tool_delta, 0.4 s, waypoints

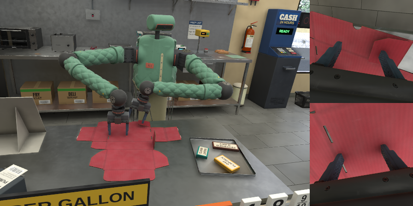R -163 630 1083, 0 100 0, 100 0 9, 82. L -78 606 1212, -28 96 -3, 96 28 8, 82. Base. Camera 1445, 2 38 93, 100 -6 0

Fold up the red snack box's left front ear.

R501498502500501499501 L444516463478500500500 B500500500
